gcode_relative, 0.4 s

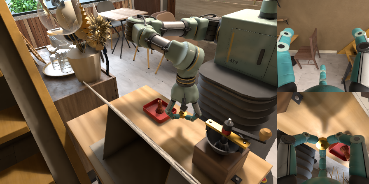R 407 -21 67, 0 0 -100, 21 -98 0, 23, tips 0 -20 131, 17 10 131, -17 9 131. L 399 508 381, 99 14 -7, 15 -89 43, 142, tips 0 82 147, 71 -41 147, -71 -41 147. Base. Camera 802 324 540, -43 -70 -57, -82 56 -7

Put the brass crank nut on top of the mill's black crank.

T1 G91 G1 X1.6 Y17.4 Z21.4 A-0.1 B0.0 C16.1 S8.1
T1 M100 (thumb) 0.0 3.9 -1.9
T1 M100 (index) -3.9 -1.9 -2.9
T1 M100 (middle) 3.7 -3.0 -2.8
